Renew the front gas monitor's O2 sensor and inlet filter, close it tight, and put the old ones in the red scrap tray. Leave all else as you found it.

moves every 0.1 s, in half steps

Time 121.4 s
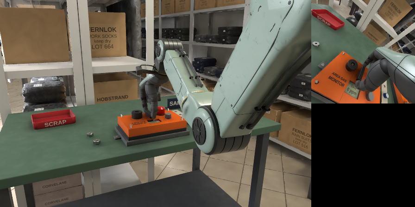C516 R494572474500600500460500592034t519520649i519594650m508553589r487549579e534548373

Rt500504500i500495500
Ri500494500
Rt500499500i500499500
Rt501507499i501492499m500500499r500500499
Rt502516497i502484497m500500496r500500496
Rt502522495i503478495
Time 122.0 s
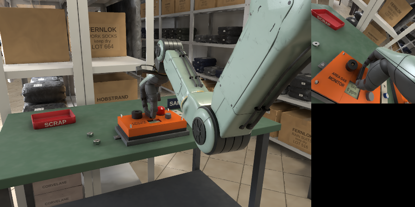C516 R494572474500600500460500592030t519522649i520591650m508553588r487549578e534548373

Rt502521496m500500496r500500496
Rt502522496i503477496m500500496r500500497
Rm500500496r500500497
Rm500500496r500501497
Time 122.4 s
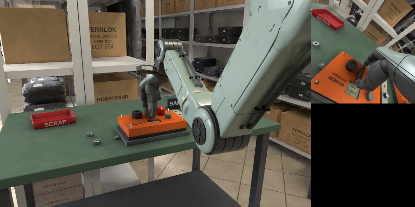C516 R494572474500600500460500592029t519523649i520590650m508553582r487549573e534548373

hold
Ri503478495m500500496r500501497
R501494498
R501488498m500500497r500501497
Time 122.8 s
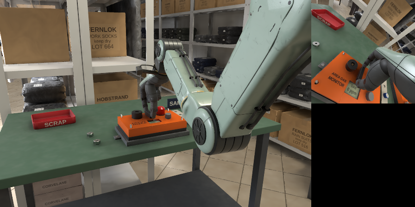C516 R494571473500600500460500592029t520523649i520590650m508553578r487550570e534548373

R500480500m500501498
R500470500
R500456500
R499446502
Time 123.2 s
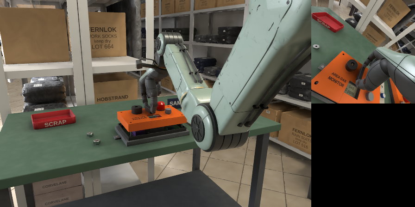C516 R494565473500600500460500592030t520523649i520589650m508554576r487551568e533547375

R496452505
R489464513
R472478534
R454492557
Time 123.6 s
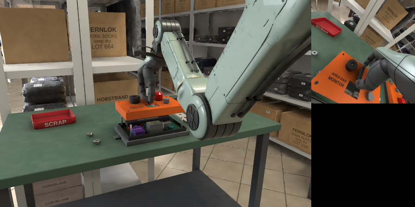C516 R491557477500600500460500592030t520522649i520589650m508554576r487551568e530542381

R444498566
R444500568
R446500567
R447502565
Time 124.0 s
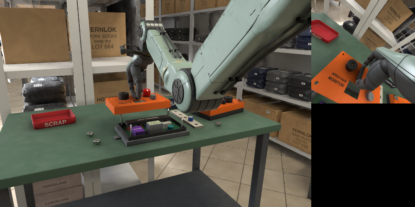C516 R479558492501600499460501592030t520523649i520589650m508554576r487551568e523530392

R451506560
R456510554
R463524546
R474546535
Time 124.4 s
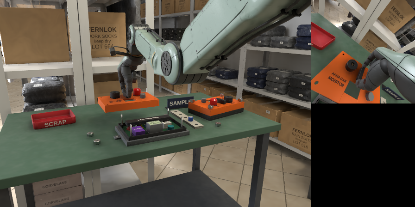C516 R469561505501600499460501592030t520522649i520589650m508554576r487551568e517516401

R482562523
R491566512
R499558504
R502538501
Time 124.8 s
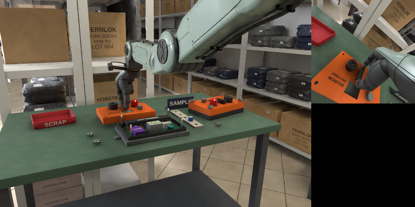C516 R466575508501600499460501592030t520522649i520589650m508554576r487551568e515511403

R502518501
R501510498
R501508498t500514498i501487498r500501500
Rt500502500i500498500r500501500
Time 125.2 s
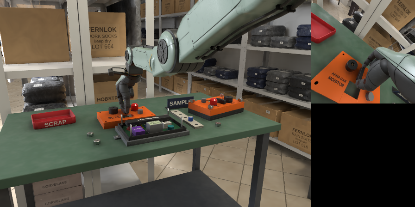C516 R466579508500600500460500592030t519522649i520589650m508554576r487551568e515511403

R500500500t500499500i500501500r500499500
Rr500499500
Rt500499500i500501500
hold
Rt500496500i500504500
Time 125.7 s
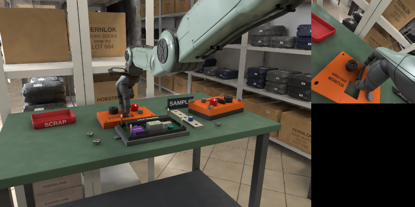C516 R466579508500600500460500592034t519520649i520592650m508554576r487551568e515511403

Rt500492500i500507500m500499505r500499505
Rt500493500m500500507r500499506
Rt500497500m500500507r500499507
Rm500500507r500499506
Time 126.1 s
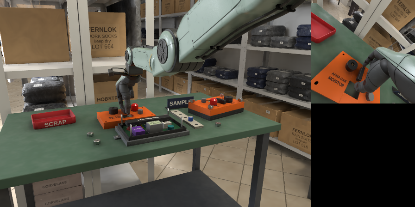C516 R466579508500600500460500592044t519513649i520599650m508553583r487549575e515511403

Rm500499506r500499505
Rm500499505r500499504
Rr500500502
hold
hold
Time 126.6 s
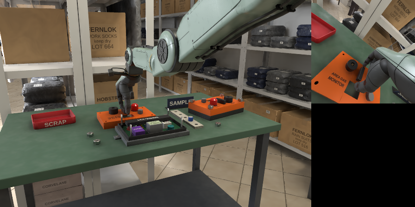C516 R466579508500600500460500592043t519513649i520599650m508552589r487548580e515511403

R500482500
R501464498
R504460491
R507466481
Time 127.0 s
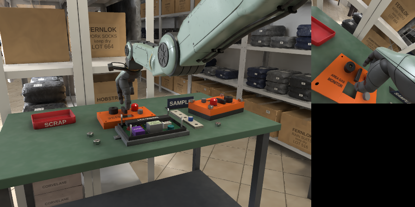C516 R467573507500600500460500592043t519513649i520599650m508552589r487548580e516514402

R505480487
hold
hold
hold
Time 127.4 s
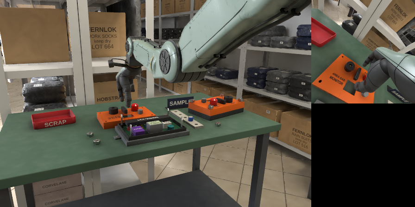C516 R467570505500600500460500592043t519513649i520599650m508552589r487548580e517516400

hold
B503500500
B511500500
B523500500
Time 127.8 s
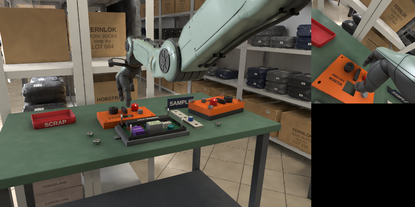C516 R467569507500600500460500592043t519513649i520599650m508552589r487548580e516516402

B534500500
B543500501
B549500501
B553500501
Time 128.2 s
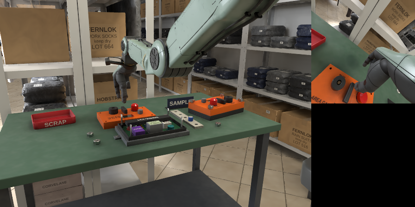C516 R460570524500600500460500592043t519513649i520599650m508552589r487548580e510516419

B554500500
B553500500
B549500500
B542500501
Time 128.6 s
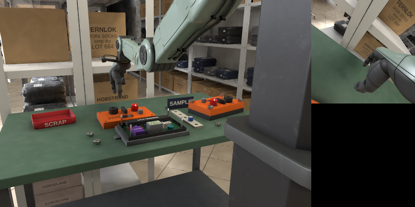C516 R452571547500600500460500592043t519513649i520599650m508552589r487548580e502516441

R501496496 B533500501
B523500500
B511500500
hold
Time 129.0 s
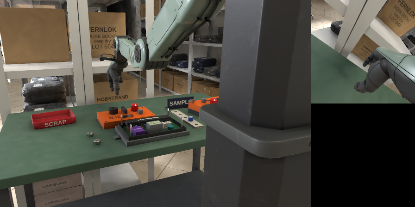C516 R448571557500600499460501592043t519513649i520599650m508552589r487548580e498516451

hold
hold
hold
hold
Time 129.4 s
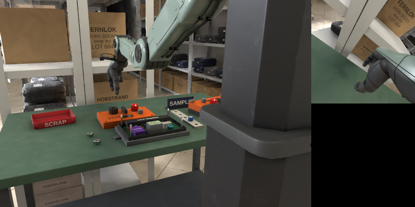C516 R448570556500600500460500592043t519513649i520599650m508552589r487548580e498516451

hold
hold
R513498477t500501500
R523500457t500504500i500496500
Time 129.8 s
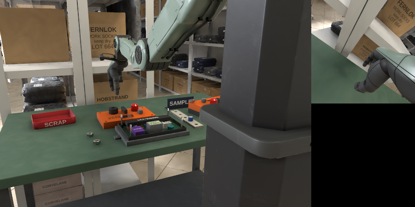C516 R449570554500600500460500592043t519514649i520599650m508552589r487548580e499519449

R531502443t500507500i500493500
R535498438t500510500i500490500
R539498434t500511500i500489500
R542498426t500510500i500494500
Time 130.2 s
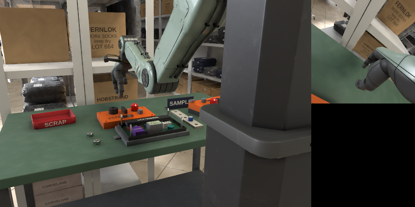C516 R457570541500600501460499592028t519523649i520588650m508552589r487548580e504535438

R545498419t500503500i500494500
R549498414t500503500
R553498409t501503499i501494499
R553498403t500501500i500499500
